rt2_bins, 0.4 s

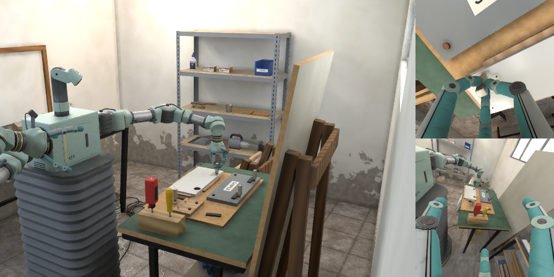R 374 -300 462, 19 94 -29, 95 -25 -17, 142, tips 0 -82 147, 71 41 147, -71 41 147. L 449 653 85, -1 5 -100, 6 -100 -5, 10, tips 0 9 144, 13 -6 145, -14 -6 145. Base. Camera 1343 -1160 859, -44 85 -29, 88 47 1

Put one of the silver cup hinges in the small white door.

0 128 128 128 128 128 128 0 128 128 128 128 128 128 128 128 128 128 128 128 128 128 128 210 128 138 128 136 123 128 120 123 128 128 128 128
